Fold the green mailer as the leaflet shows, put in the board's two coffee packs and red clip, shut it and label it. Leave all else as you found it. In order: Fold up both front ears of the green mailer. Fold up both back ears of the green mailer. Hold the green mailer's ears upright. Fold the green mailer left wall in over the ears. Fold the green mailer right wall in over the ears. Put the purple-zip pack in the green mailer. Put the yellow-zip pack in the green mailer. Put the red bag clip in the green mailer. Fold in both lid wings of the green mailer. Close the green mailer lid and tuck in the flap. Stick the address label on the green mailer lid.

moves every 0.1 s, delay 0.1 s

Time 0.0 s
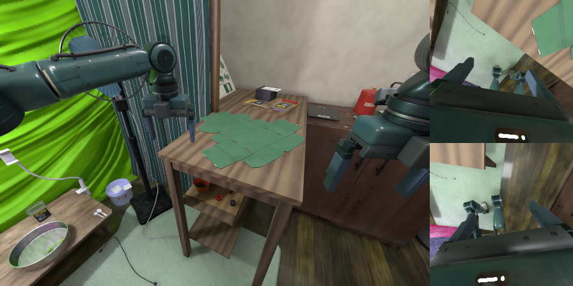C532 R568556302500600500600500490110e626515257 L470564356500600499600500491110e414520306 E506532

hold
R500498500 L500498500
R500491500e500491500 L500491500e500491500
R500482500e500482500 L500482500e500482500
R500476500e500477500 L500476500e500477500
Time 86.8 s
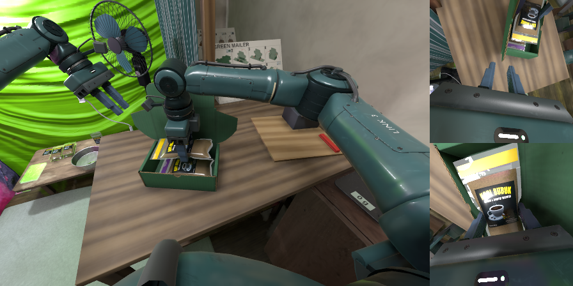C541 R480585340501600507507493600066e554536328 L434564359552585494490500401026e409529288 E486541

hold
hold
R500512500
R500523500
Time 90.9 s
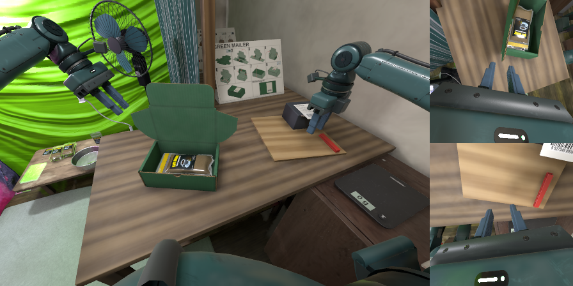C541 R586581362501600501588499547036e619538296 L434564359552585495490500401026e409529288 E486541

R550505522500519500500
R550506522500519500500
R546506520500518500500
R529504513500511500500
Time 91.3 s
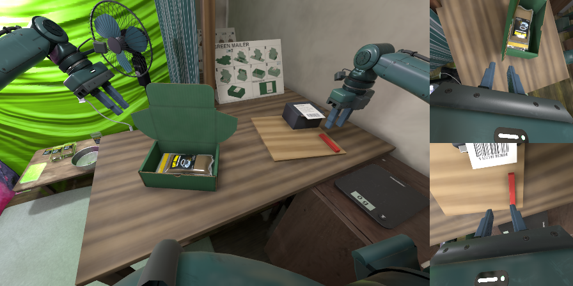C541 R607584371500600500598500521036e619538296 L434564359552585495490500401026e409529288 E486541

R510501505
hold
hold
hold
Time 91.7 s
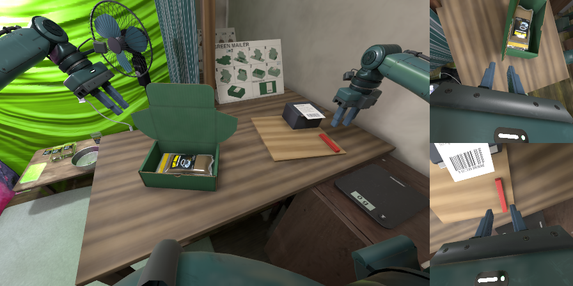C541 R612584373500600500599500515036e617538298 L434564359552585495490500401026e409529288 E486541

hold
R500518501
R500536502
R501546501
R500542501
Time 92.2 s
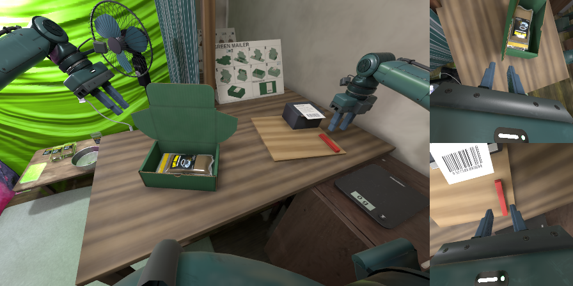C541 R612592373500600500599500515036e617540298 L434564360552585495490500401026e409529288 E486541

R500532500
R500521500
R500510500
hold
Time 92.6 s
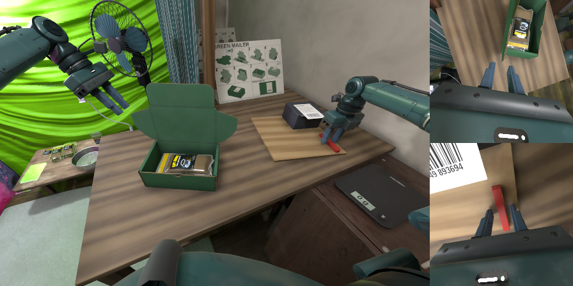C541 R612606373500600500599500515036e617544299 L434564359552585494490500401026e409529288 E486541

hold
R500500500500500500487
hold
hold
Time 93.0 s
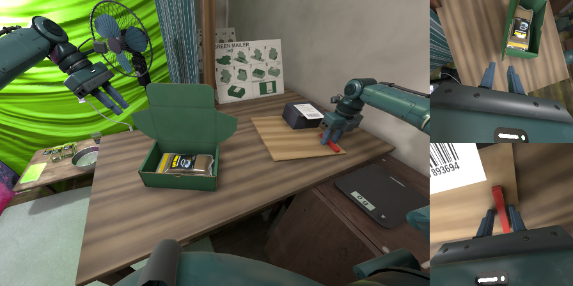C541 R612606373500600500599500515028e617545299 L434564359552585494490500401026e409529288 E486541

hold
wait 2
R500500500500500500497
hold
R500500500500500500497
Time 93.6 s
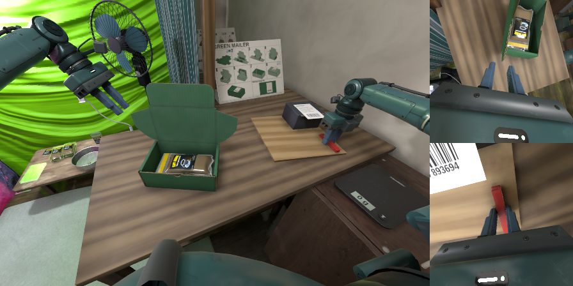C541 R612606373500600500599500515020e617545299 L434564359552585494490500401026e409529288 E486541

hold
R500500500500500500497
hold
R500500500500500500497
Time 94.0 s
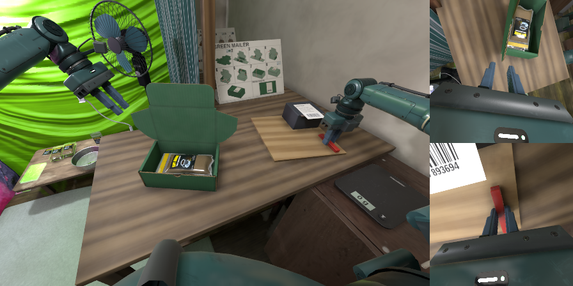C541 R612606373500600500599500515016e617545299 L434564359552585494490500401026e409529288 E486541

hold
R500495500
R500485500
R500471500e502489498
R500457500e501486500
R498448499e499484501
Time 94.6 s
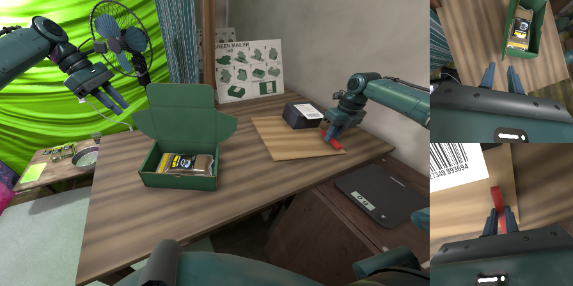C541 R612600373500600500599500515016e617543298 L434564359552585494490500401026e409529288 E486541

R495446498500499500500
R485456491500494500500
R471472481499488500500
R460488473499485500500
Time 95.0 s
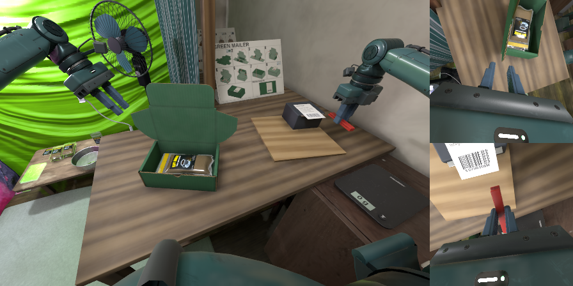C541 R609579372500600500598500518016e617537298 L434564359552585494490500401026e409529288 E486541

R455497470500483500500
R454501470500483500500
R453502470499482500500
R453503469499482501500
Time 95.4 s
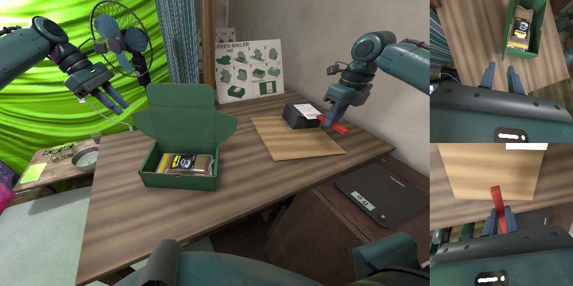C541 R591576360501600501591499541016e621537293 L434564359552585494490500401026e409529288 E486541

R453503469499482501500
R453502469499482501500e498496502
R453502470499482501500
R453502470500483501500
